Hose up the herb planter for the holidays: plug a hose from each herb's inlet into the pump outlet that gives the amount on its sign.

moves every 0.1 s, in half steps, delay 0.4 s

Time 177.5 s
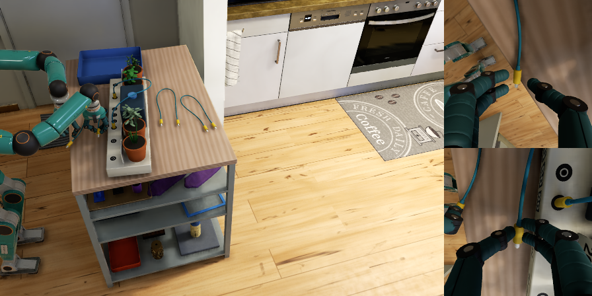C545 R373805581492598518596502528007t500488644i512512646m488512646e332761512 L339815579496600495595503469024t500521645i512480647m488480646e309766650

hold
L500502500
Lt500502501
Lt500497500i500504500m500505499
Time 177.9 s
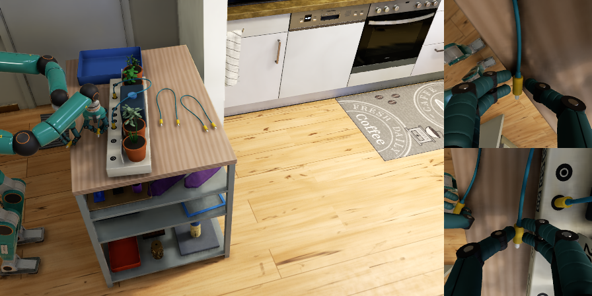C545 R373805581492598518596502528007t500488644i512512646m488512646e332761512 L338824578496600494594502466020t500519645i512482646m488482646e308770649

L501504498t500496500
L499506497t500495500i500505500m500505500
Lt500495500i500505500m500504500
L498506499t500496500m500504500
Lt500501500i500505500m500499500
Lt500494497i500505498m500505498
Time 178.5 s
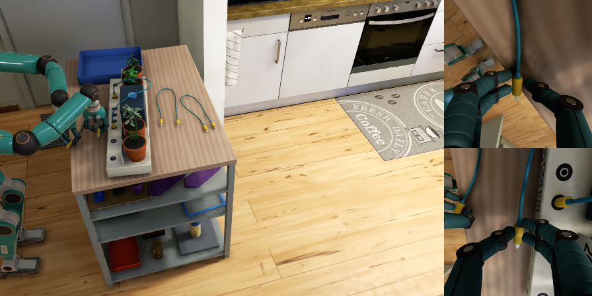C545 R373805581492598518596502528007t500488644i512512646m488512646e332761512 L339824578496600494594502466015t500516645i512484646m488485646e308770649

Lt500481491i500514494m500514494
R500500500502500501500 Lt500471483i500522489m500523489
Lt500470482i500523488m500524488
L499502502
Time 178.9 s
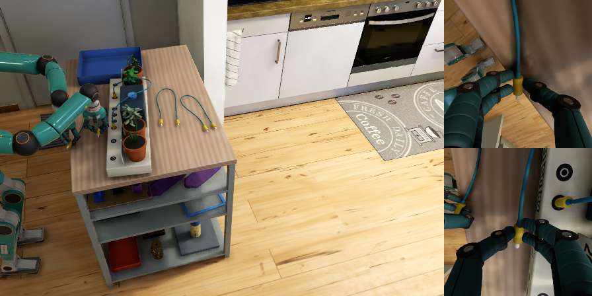C545 R373805581492598518596502528007t500488644i512512646m488512646e332761512 L339824578496600494594502466012t500515646i512487647m488486647e308770649

L499490502
R501496498500502500500 L501472503
R501486491500510496500 L505450508499504497500t500477487i500519491m500520491
R501472484502522489500 L508436517499510490500t500481490i500516493m500517493
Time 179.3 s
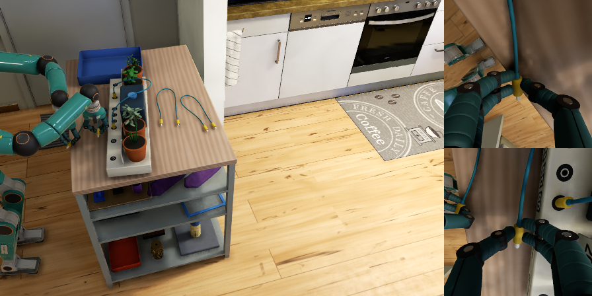C545 R373805581492598519596503528007t500488644i512512646m488512646e332761511 L339824578496600494594502466006t500511644i512488646m488488646e308770648

R501456472503534483500 L513426532501524479500
R502442463507544481500e498484431 L518422547502536471500t500480490
R501438461511550479500e493482428 L525420555503542464500
R501436461514552478500 L527422559507544462500
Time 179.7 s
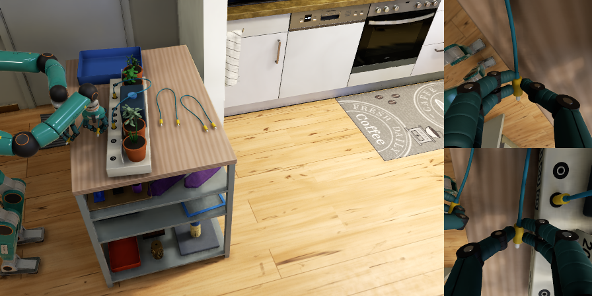C545 R373803580495598520597500523007t500488644i512512646m488512646e332761510 L339817579497600494593501464006t500511644i512488646m488488646e308767649

R501434461517550480500 L526420561510546461500
R501438461520548482500 L524422560513544463500
R501438461523548481500 L526420561516542463500
R501436461526548481500 L527420559519542462500
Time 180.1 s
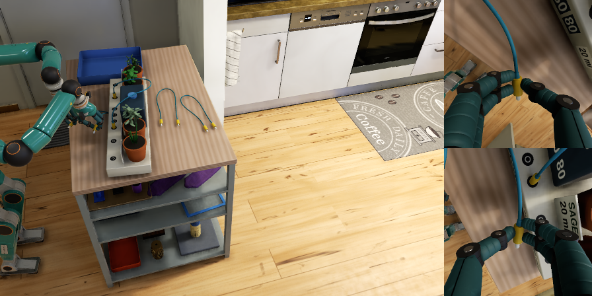C545 R374790572517596524598485490007t500488644i512512646m488512646e331758496 L344800589519598493579481441007t500511644i512488646m488488646e306758660

R501436461529546480500 L526422561523542460500
R503436462530544481500 L527420559524540461500
R503438462534542483500 L527420559527536460500
R503438462537540483500 L527422559529534461500
